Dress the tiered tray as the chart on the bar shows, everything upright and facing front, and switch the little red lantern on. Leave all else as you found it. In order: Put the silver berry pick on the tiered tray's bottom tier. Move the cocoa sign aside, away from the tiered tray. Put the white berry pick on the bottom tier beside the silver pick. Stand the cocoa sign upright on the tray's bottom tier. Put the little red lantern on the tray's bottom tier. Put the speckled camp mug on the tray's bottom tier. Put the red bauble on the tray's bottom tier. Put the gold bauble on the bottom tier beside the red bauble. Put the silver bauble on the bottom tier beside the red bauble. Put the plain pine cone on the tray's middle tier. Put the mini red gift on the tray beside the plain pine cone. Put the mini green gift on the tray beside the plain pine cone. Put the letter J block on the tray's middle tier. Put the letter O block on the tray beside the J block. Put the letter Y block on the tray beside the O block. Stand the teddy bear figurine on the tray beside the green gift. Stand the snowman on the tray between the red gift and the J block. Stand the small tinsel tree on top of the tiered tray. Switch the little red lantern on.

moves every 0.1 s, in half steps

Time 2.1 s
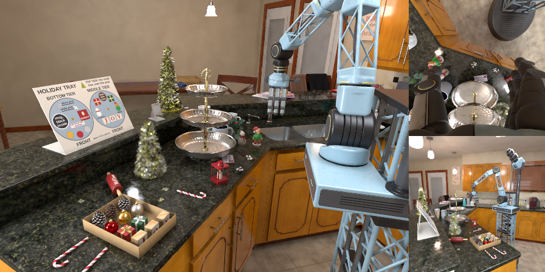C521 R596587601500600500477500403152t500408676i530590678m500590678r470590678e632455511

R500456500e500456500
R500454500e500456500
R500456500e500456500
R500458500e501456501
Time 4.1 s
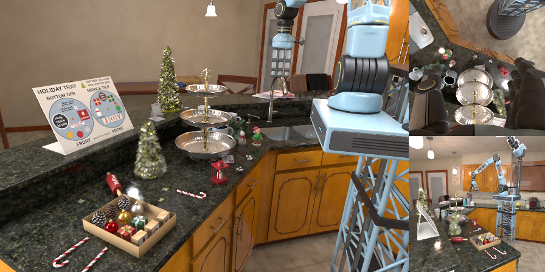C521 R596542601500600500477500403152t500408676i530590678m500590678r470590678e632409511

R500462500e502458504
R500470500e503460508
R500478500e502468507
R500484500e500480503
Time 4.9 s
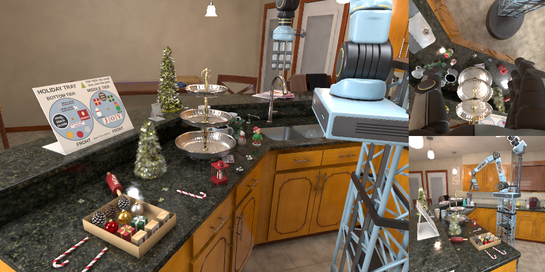C521 R596535600500600500477500403152t500408676i530590678m500590678r470590678e632400512

R500498500 B501500498
B503500489
R500498500 B508500474
R501500501 B513499458
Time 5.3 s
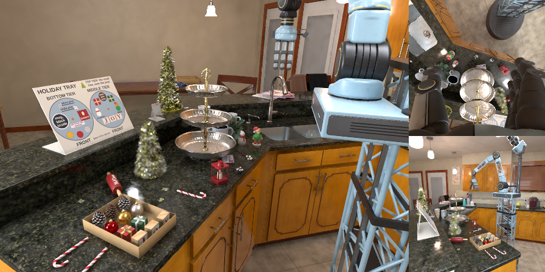C521 R600534603500600500473500404152t500408676i530590678m500590678r470590678e632400513

B518499445
R501500501 B520499437
B521499434
B521499435
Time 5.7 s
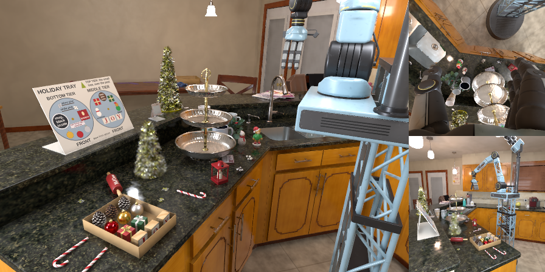C521 R616534611500600500456500410152t500408676i530590678m500590678r470590678e631400517

B519499441
B515499452
B510500468
R501498499 B505500486
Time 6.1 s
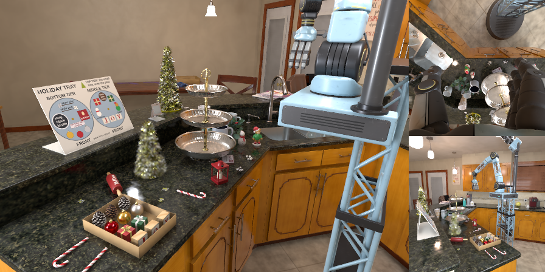C521 R627535616500600500445500416152t500408676i530590678m500590678r470590678e631400520

R496498499
hold
hold
hold
hold
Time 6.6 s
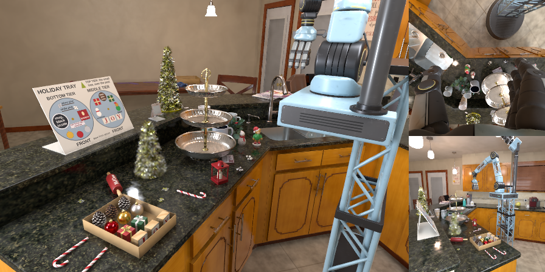C521 R627534616500600500445500416152t500408676i530590678m500590678r470590678e631400520

Ri500505498r500505498
Ri500516492r500516492
Ri500522488r500522488
Ri500523486r500523486
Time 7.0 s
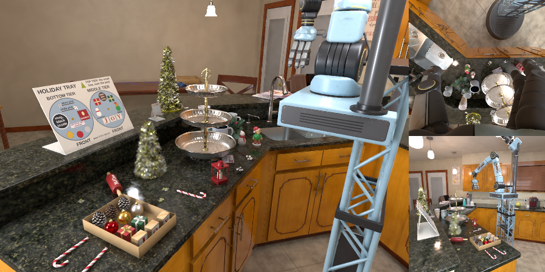C521 R627534616500600500445500416152t500408676i530608670m500590678r470608670e631400520

Ri500516489r500516489
Ri500513490r500513490
hold
Ri500505496r500505496
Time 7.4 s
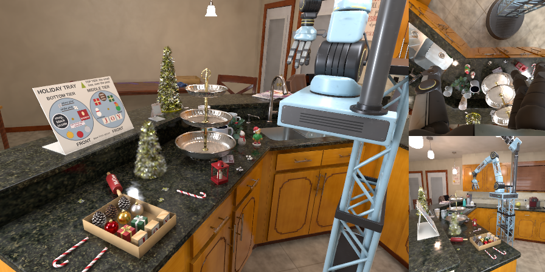C521 R627534616500600500445500416152t500407676i530623658m500590678r470623658e631400520

R499500499t500502500m500499500
R488500492500494506500t500503501m500496501
R474500484499486513500t500510504i500496504m500484505r500496504
R465502475498482517500t500502500i500500499m500499500r500500499
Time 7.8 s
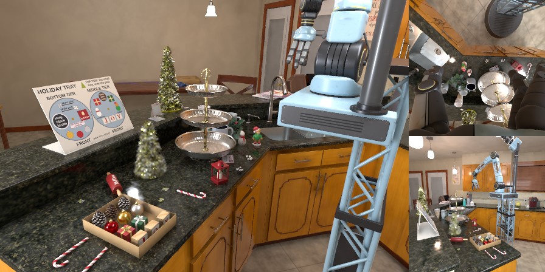C521 R623534614494600499451497413146t500412678i530623659m500582681r470623659e631400519

R461508474498480517500t500503499i500501499m500499498r500501499
R461514477499480516500m500503497
R463520478502480516500t500502498m500499498
R464524477502482516500t500503499m500497499
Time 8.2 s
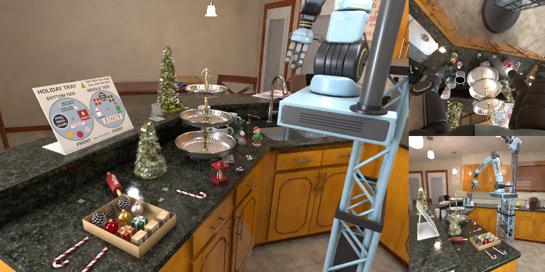C521 R615538608484599498464492407144t500415676i530625657m500583678r470625657e631400518

R466528478502482516500t500504500m500496500
R466532481503482514500t500504500m500495500
R467536482505484513500t500504500m500495500e533508515
R468538484503484511500m500495500e556514517
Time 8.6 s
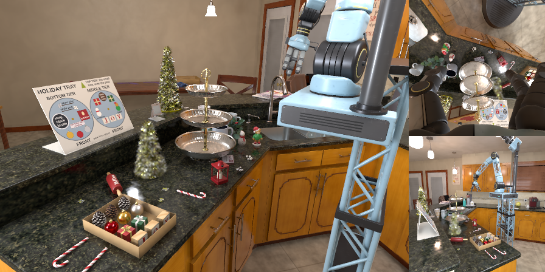C521 R608545605476597497477492403133t500420676i530625657m500576678r470625657e635401520

R473538485504486510500t500503500m500496500e570520519
R474542486506486511500m500496500e571522521
R471544487507486510500t500504500m500496500e569524527
R470546488507486510500m500495500e563526530
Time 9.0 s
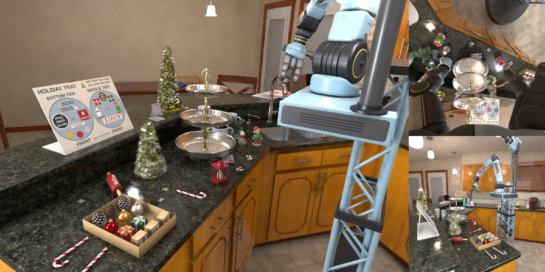C521 R602554602470595498488494401125t500423676i530625657m500572678r470625657e649405525

R471546489509486508500t500504500m500496500e557528533
R474548489509488508500t500503500m500495500e550530534
R476548491510488507500t500504499m500496500e545530537
R474548492509488505500t500506499m500495500e539532540
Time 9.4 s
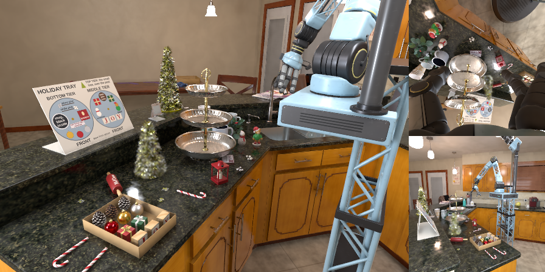C521 R597562600465594501496499400117t500427676i530625657m500567678r470625657e660411532

R473548494510488504500t500504500m500496500
R474550495510488504500t500506500m500495500
R474552495510488504500t500504500m500496500e521532548
R474552495509488503500t500506500m500495500e520536552
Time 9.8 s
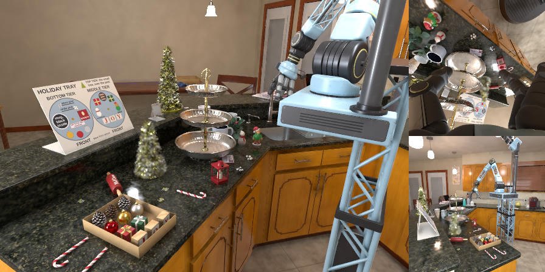C521 R591574599462592504506507400105t500433676i530625657m500561678r470625657e665418542

R474550495510488501500t500504500m500495500e514534552
R474550495508488500500t500506500m500495500e503532552
R472550495508488500500t500504500m500495500e491528553
R472550495508488500500t500506500m500495500e480526553
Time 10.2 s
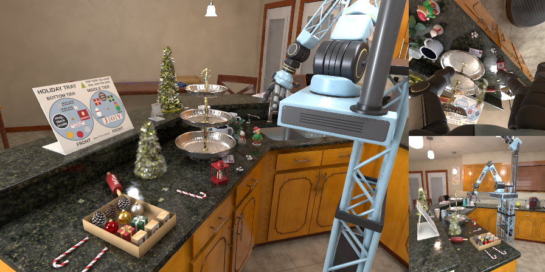C521 R585585598460592506515513402094t500438676i530625657m500555678r470625657e667426553

R472548495510488498500t500504500m500496500e469520553
R473548494508488497500t500506500m500495500e455516553
R472548492507488498500t500508500m500496500
R472546492507488498500t500504500m500498500
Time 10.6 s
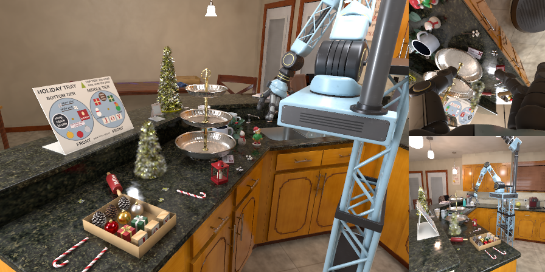C521 R580595597460591507524518405082t500445676i530625657m500550678r470625657e660430565

R472542492507488496500t500508500i500496504m500484499r500496504
R473540491507488496500t500501500i500499500m500499500r500499500
R471540489506490494500t500503500i500500499m500498498r500500499
R476540488506490494500t500505498i500502498m500500494r500502498
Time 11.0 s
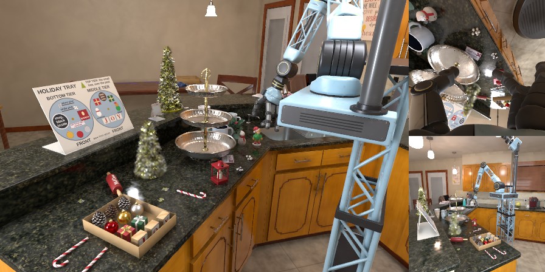C521 R574604595462592508533521408074t500448676i530623658m500545677r470623658e643432574

R473540488506490494500m500497494
R473540485506488494500t500505496m500496493
R471540484505488491500t500506492m500497494e396516525
R471540481505488491500m500496494e394518521
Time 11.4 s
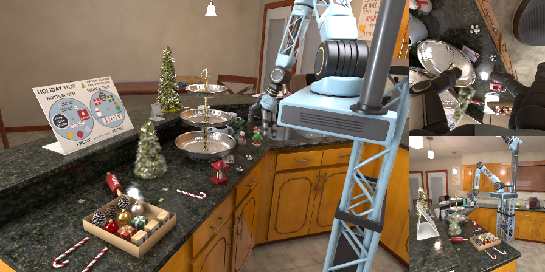C521 R569612592465593508541523412060t500456670i530625657m500539668r470625657e623435580

R471542478505490491500t500505492m500497494
R473540477505490491500t500504493m500497494
R472540474504488490500m500496495
R474540470503488489500t500502495m500496497
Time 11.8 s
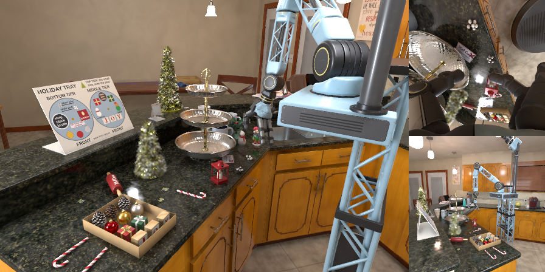C521 R563621587470595509550524417049t500462662i530625657m500534661r470625657e602440584

R474538470504488487500t500501496m500496498
R475538468504488487500t500503497m500496499
R475538468501488487500t500503499m500495500
R477540467501488487500t500504500e386532477
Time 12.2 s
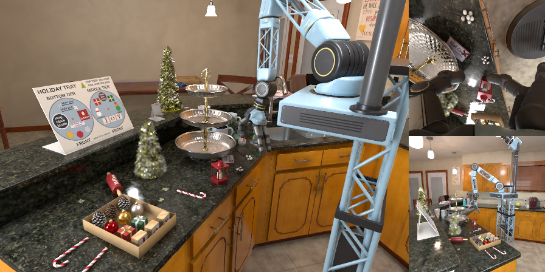C521 R558629581477597508559520422041t500465657i530625657m500529660r470625657e580446583

R479540467501488487500t500507500m500495500e379534468
R478540465500488486500t500504500m500496500e382536462
R479540467497488486500t500505500m500495500e393536462
R481542468497486486500t500504500m500495500e399540459
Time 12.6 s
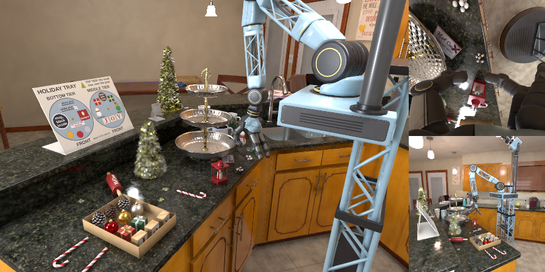C521 R554638574485599505567514427031t500470658i530625657m500524660r470625657e557453577

R481542471498488487500t500504500m500495500e406542460
R481544471498488487500t500504500m500496500e413544461
R482546472495488487500t500504500m500496500e421548464
R485548472495488487500t500504500m500497500e428550465
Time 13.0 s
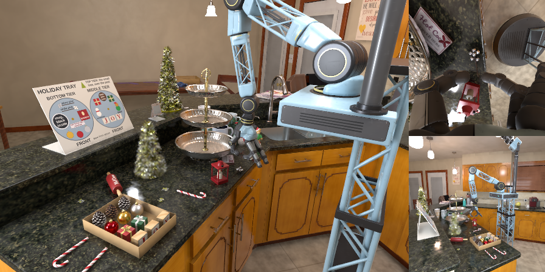C521 R551647568493600501575506434022t500474658i530625657m500519660r470625657e540463569

R484548476495488487500t500504500e438550469
R487548479494490489500t500504500e447548477
R490532488496494493500t500504500e467534485
Rt500503498i500498502m500494497r500498502e486514492
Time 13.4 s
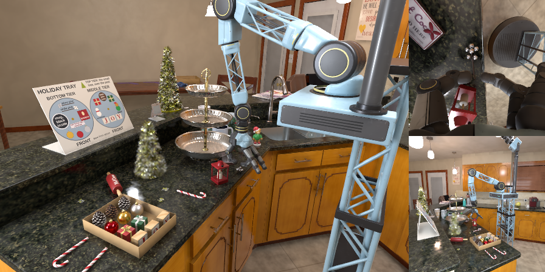C521 R548655565500600497579499438016t500478658i530625657m500518660r470625657e529472565

R501502499t500500499i500500501m500499500r500500501e497502497
Rt500501499m500499500
Rt500501501m500503502
Rm500502501
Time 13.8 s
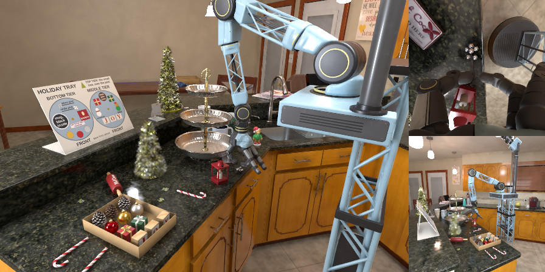C521 R549655564500600498578499438014t500479658i530624658m500517660r470624658e529472565

Ri500501499r500501499
hold
hold
R496522496498494496500i500502498r500502498
R488548492494488492500
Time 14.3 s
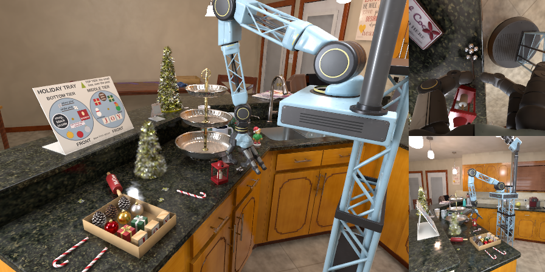C521 R549655564500600498579499438014t500480658i530623658m500517660r470623658e528474565

R482560496488486489500
R480554503488490489500
R487534507493494493500
R493514502
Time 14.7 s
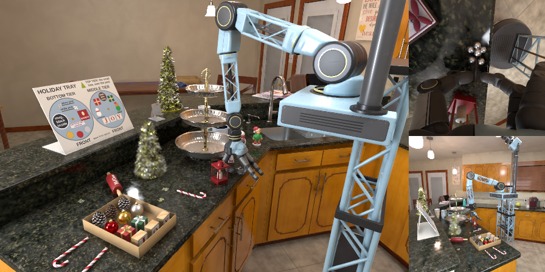C521 R545667564508599491583488446014t500480658i530623659m500517660r470623659e532483574

hold
R500500497500500500500
hold
R501500501
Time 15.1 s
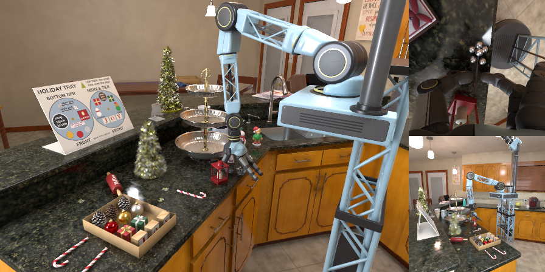C521 R545668564508599490583488446014t500480658i530623659m500517660r470623659e532484574

R500502500
R500504500
R500506500
R500500500
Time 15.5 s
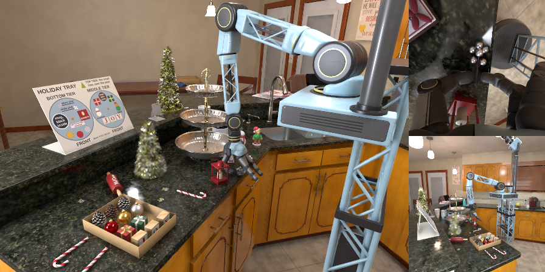C521 R545668564508599490583488446013t500480658i530623659m500517660r470623659e532484574

hold
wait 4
Rt500501500i500502498m500499500r500502498
R501500501t500505500m500495500
hold
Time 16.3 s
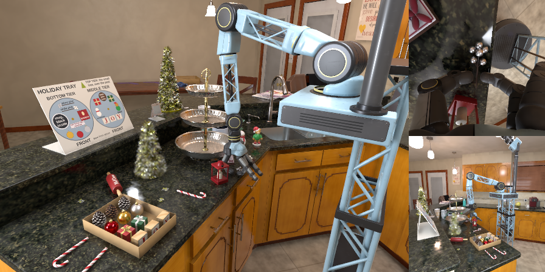C521 R545668564508599490583488446011t500481658i530622659m500516660r470622659e532484574

Rt500505500m500495500
Rt500504500m500495500
Rt500504500m500495500
Rt500504500m500495500
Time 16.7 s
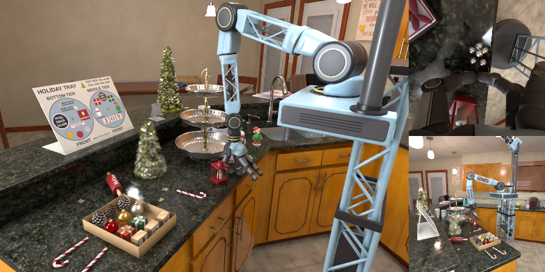C521 R545668564508599490583488446001t500486658i530622659m500511660r470622659e533484575

Rt500504500
R500502500t500501499i500502498m500498499r500502498
Rt500502498i500499501m500495497r500499501
Ri500495504r500495504
Ri500493505r500493505
Ri500493505r500493505
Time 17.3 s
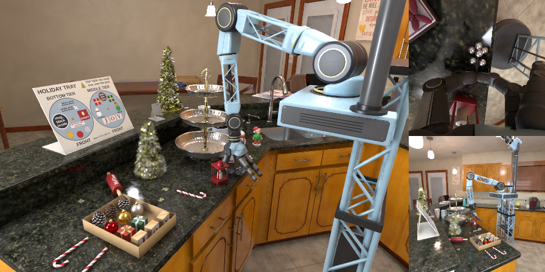C521 R545668564508599490583488446000t500488658i530618663m500508660r470618663e532484575

Ri500492506r500492506
Ri500492505r500492505
hold
hold
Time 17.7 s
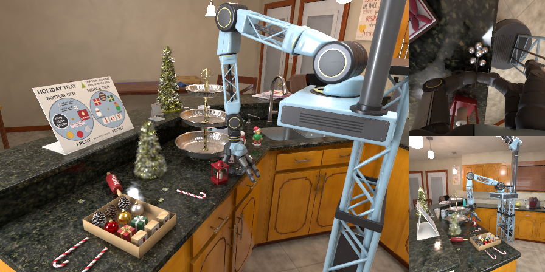C521 R545668564508599490583488446000t500488658i530608670m500508660r470608670e532484575

R500496500i500495503r500495503
R500492500i500494503r500494503
R501490499
R503488494500502503500
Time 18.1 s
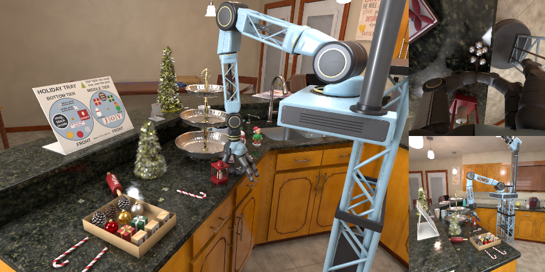C521 R545667564508599490583488446000t500488658i530602673m500507660r470602673e533483574

R503480494500506506500
R503470494500508508500
R503466497499508507500
R503470497499506507500
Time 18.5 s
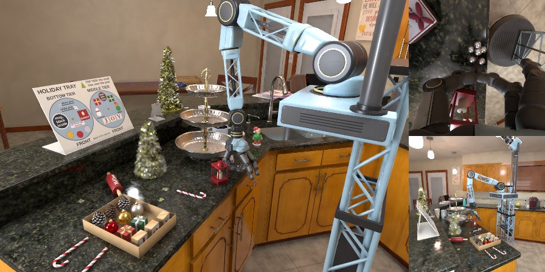C521 R545661563503599490581492442000t500489657i530600673m500507659r470600673e535478574

R501482499
hold
hold
hold
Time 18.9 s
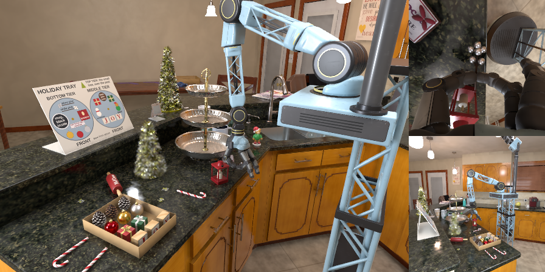C521 R545659562501599490581493441000t500489657i530600673m500507659r470600673e537475574

R500478500499510507500
R497452497498522514500
R489428495496536518500
R477418492495546523500
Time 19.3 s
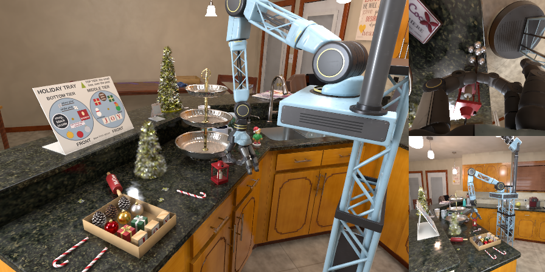C521 R544651562492599489572498430000t500489657i530600673m500507659r470600673e544467576

R460416490495552523500e578426511
R449422484495554523500e559436499
R440432479495556520500e532446484
R436440478495558517500e512456473
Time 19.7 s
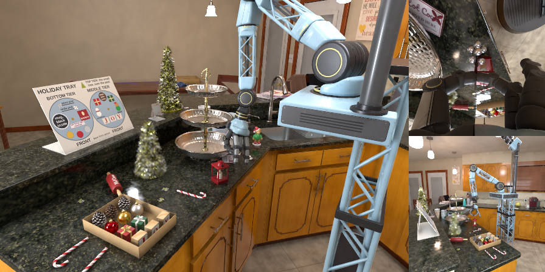C521 R534635559473596494540505408000t500489657i530600673m500507659r470600673e555453575

R432450479493558516500e498464468
R430458481493558516500e489472468
R432466485493558516500e482482469
R436472486495556514500e477488469
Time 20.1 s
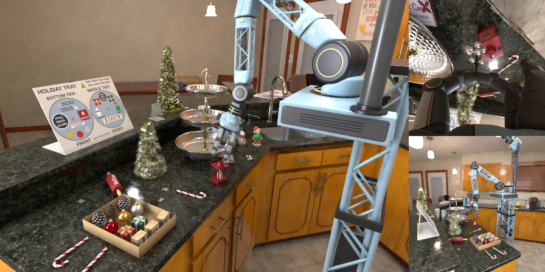C521 R520626555463593503497503400000t500489657i530600673m500507659r470600673e553447568

R438478490495556514500
R440484493496556516500
R443490496499558516500
R449494498502558516500e450516466
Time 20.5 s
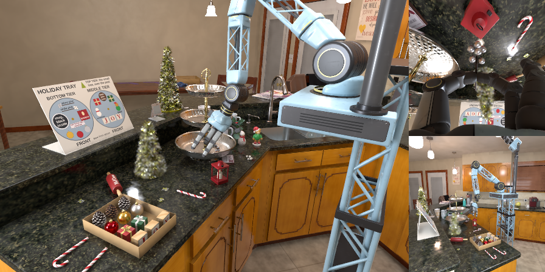C521 R507622554458589517457497410000t500489657i530600673m500507659r470600673e546447561

R451496503506556517500
R456500508506556517500
R456504514507558515500
R457506517510558512500e439530453
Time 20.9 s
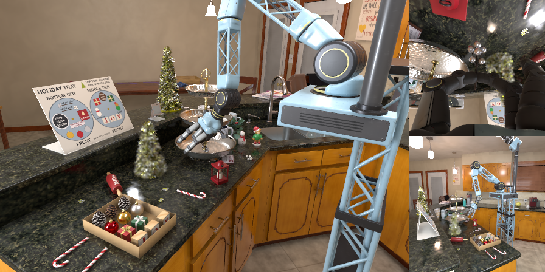C521 R498621557459583538425493434000t500489657i530600673m500507659r470600673e535451554

R458510521512558511500
R460510528512558508500
R460512536512558508500
R460514545510558507500e457538470
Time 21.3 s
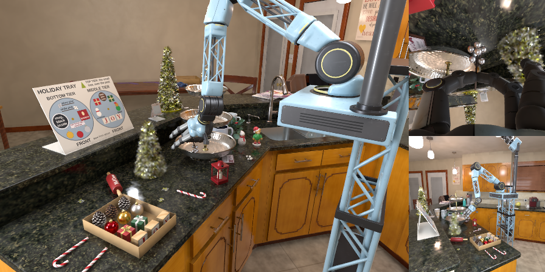C521 R490623563473577558405490470000t500489657i530600673m500507659r470600673e524457544

R460518553509558505500e466544487
R463518559507556504500e472544498
R470516552504546501500
R478510540501534501500
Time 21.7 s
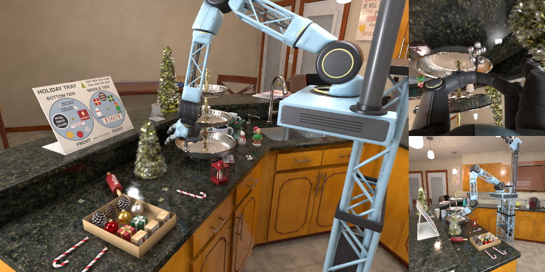C521 R484626573494574567401488504000t500489657i530600673m500507659r470600673e518466544

R489506523501518501500
hold
hold
R500500500
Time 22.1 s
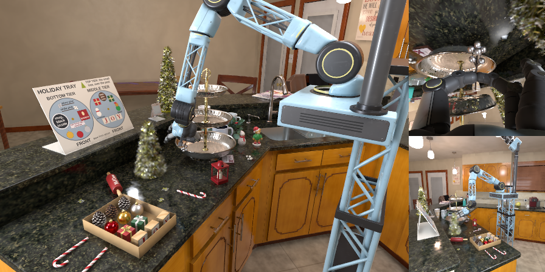C521 R482627576501573568402487516000t500489657i530600673m500507660r470600673e517468544

hold
hold
hold
hold
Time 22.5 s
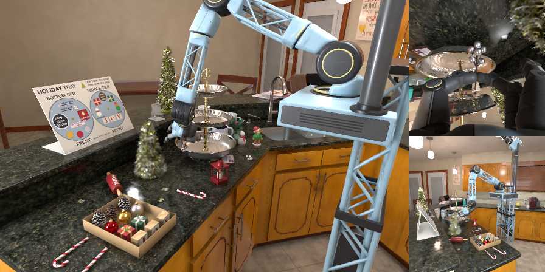C521 R482627577501573568402487515000t500489657i530600673m500507660r470600673e517468544

R492502517500514500500
R483504536500528500500
R473508560500542500500
R471508577500552500500
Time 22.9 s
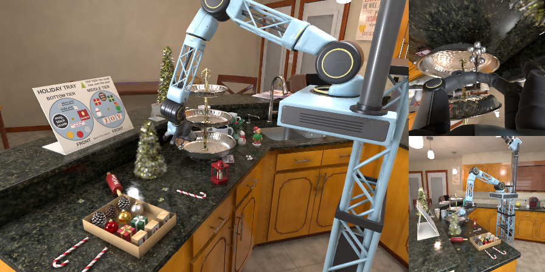C521 R478629585516573567408487537000t500489657i530600673m500507660r470600673e517472547

R474506586499554499500
R478502587499552499500
R484498578500544497500
R487496565503538494500
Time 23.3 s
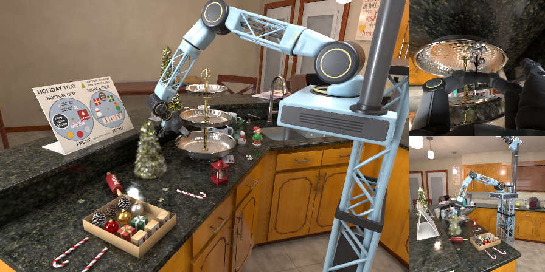C521 R474629602540573556426489567000t500489657i530600673m500507660r470600673e517485557

R490494557507534490500
R493496557510532484500
R500502558512530478500
R509506558514528474500
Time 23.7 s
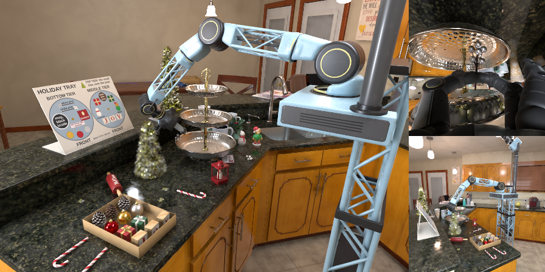C521 R474628613560564548443492582000t500489657i530600673m500507660r470600673e514502559

R514512558513520471500
R516516556511510471500
R514524560506498473500
R513530565502488477500
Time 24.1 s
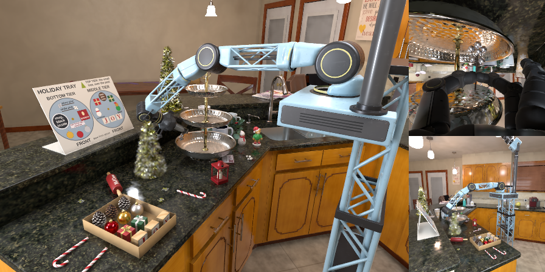C521 R477632625574549547447499585000t500489657i530600673m500507660r470600673e512526557

R513536556498478484500
R512538545498470493500
R510538524499466504500
R510538507499468513500
